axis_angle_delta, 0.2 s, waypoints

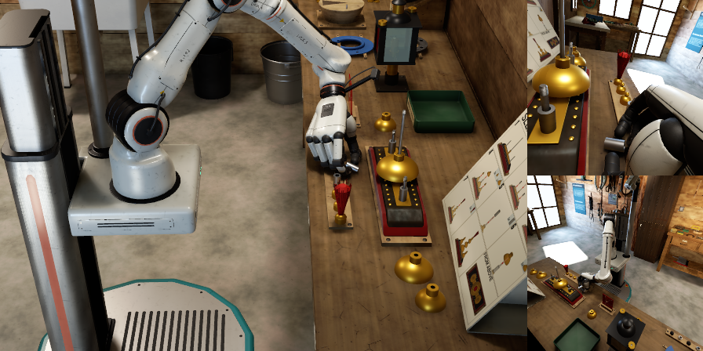R 573 74 2, 32 -30 -90, -45 -88 14, 14, tips 24 41 154, 25 92 156, 9 62 105, -14 57 94, -30 56 85. Base. Camera 325 -1452 1040, 1 82 -57, 100 -2 -1

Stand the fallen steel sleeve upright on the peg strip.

position: -0.1 0.0 -0.2; rotation: 0.81 0.41 0.41 0.1; gripper: 1.3; thumb: 0.0 0.2 0.1; index: 0.0 -0.2 0.1; middle: 0.0 0.0 0.0; ring: 0.0 0.0 0.1; little: 0.0 0.0 0.0
base: 0.0 0.0 0.0
